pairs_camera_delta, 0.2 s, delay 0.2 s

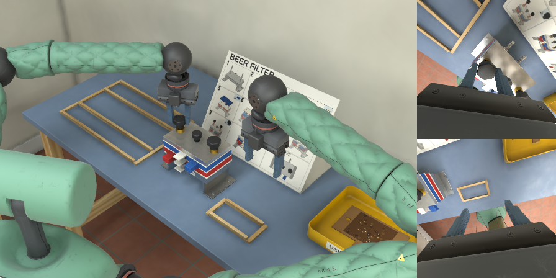R 135 62 1336, 1 78 63, 72 43 -55, 80. L -86 -60 1612, 1 78 63, 97 14 -19, 40. Camera 1145, -1 -78 -63

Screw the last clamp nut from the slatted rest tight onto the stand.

R: position x=+0 y=+0 z=+0 | L: position x=+1 y=+0 z=+1 rotation rx=+0.7 ry=+39.7 rz=+32.3 grip=-11
